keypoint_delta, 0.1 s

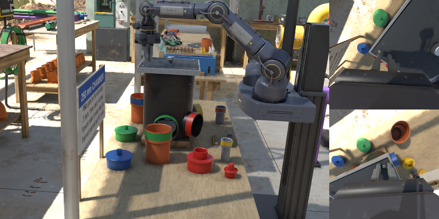R -68 349 2024, 0 100 0, 40 0 91, 18. L -66 326 1792, 2 100 -4, 86 0 51, 18. Base. Camera 1420, 1 30 95, 100 -4 0

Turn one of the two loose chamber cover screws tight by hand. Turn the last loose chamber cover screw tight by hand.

R500502500499499500499499500 L491501496493500513503500499 B500500500
